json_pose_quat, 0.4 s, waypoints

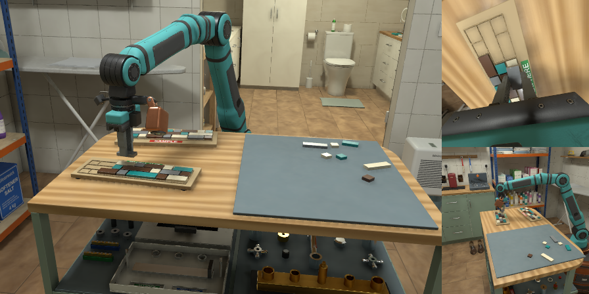R 678 -518 66, 0 0 -100, -86 51 0, 24. Camera 1755 -537 492, -90 25 -37, 26 97 2
{"arm": {"position": [0.678, -0.518, 0.066], "rotation": [0.000, 0.494, -0.869, -0.002], "gripper": 0.024}}

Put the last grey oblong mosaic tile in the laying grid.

{"arm": {"position": [0.654, -0.574, 0.047], "rotation": [0.002, 0.529, -0.849, -0.003], "gripper": 0.000}}
